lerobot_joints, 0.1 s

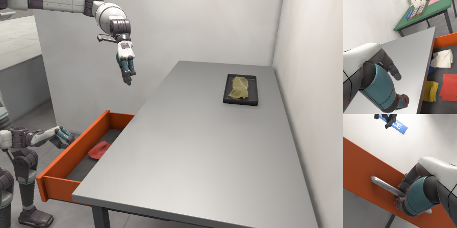R joints 16 37 -62 104 -81 -61 111, 529 -93 765, 82 2 -58, 58 0 82, 0, tips 22 54 151, 30 67 152, 7 62 152. L joints 89 52 -89 103 82 -35 -3, 715 107 1025, 11 -14 -98, -59 79 -18, 23, tips 21 -28 153, 23 -88 155, 9 -54 93. Torso joints 546. Base. Camera 1188 -982 1435, -22 87 -44, 97 24 0
{"right_j1.pos": 15.6, "right_j2.pos": 36.6, "right_j3.pos": -61.9, "right_j4.pos": 104.0, "right_j5.pos": -81.1, "right_j6.pos": -61.1, "right_j7.pos": 110.6, "right_grip.pos": 0, "right_thumb_x.pos": 21.6, "right_thumb_y.pos": 54.4, "right_thumb_z.pos": 150.8, "right_index_x.pos": 29.9, "right_index_y.pos": 67.1, "right_index_z.pos": 152.3, "right_middle_x.pos": 6.5, "right_middle_y.pos": 61.8, "right_middle_z.pos": 152.4, "left_j1.pos": 88.9, "left_j2.pos": 51.6, "left_j3.pos": -89.1, "left_j4.pos": 102.6, "left_j5.pos": 82.0, "left_j6.pos": -35.3, "left_j7.pos": -2.9, "left_grip.pos": 19, "left_thumb_x.pos": 21.2, "left_thumb_y.pos": -27.9, "left_thumb_z.pos": 153.0, "left_index_x.pos": 22.5, "left_index_y.pos": -88.3, "left_index_z.pos": 154.8, "left_middle_x.pos": 8.8, "left_middle_y.pos": -54.0, "left_middle_z.pos": 93.3, "t1.pos": 545.9, "forward.pos": 0.0, "left.pos": 0.0, "turn_left.pos": 0.0}

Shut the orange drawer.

{"right_j1.pos": 16.5, "right_j2.pos": 36.2, "right_j3.pos": -61.3, "right_j4.pos": 103.5, "right_j5.pos": -79.9, "right_j6.pos": -60.0, "right_j7.pos": 110.1, "right_grip.pos": 0, "right_thumb_x.pos": 24.7, "right_thumb_y.pos": 75.3, "right_thumb_z.pos": 141.5, "right_index_x.pos": 28.9, "right_index_y.pos": 55.0, "right_index_z.pos": 147.3, "right_middle_x.pos": 6.8, "right_middle_y.pos": 57.7, "right_middle_z.pos": 150.3, "left_j1.pos": 88.8, "left_j2.pos": 51.6, "left_j3.pos": -89.1, "left_j4.pos": 102.5, "left_j5.pos": 82.1, "left_j6.pos": -35.2, "left_j7.pos": -3.0, "left_grip.pos": 19, "left_thumb_x.pos": 21.3, "left_thumb_y.pos": -27.7, "left_thumb_z.pos": 153.0, "left_index_x.pos": 21.6, "left_index_y.pos": -88.1, "left_index_z.pos": 154.0, "left_middle_x.pos": 8.8, "left_middle_y.pos": -54.0, "left_middle_z.pos": 93.4, "t1.pos": 546.3, "forward.pos": -0.1, "left.pos": 0.0, "turn_left.pos": 0.0}
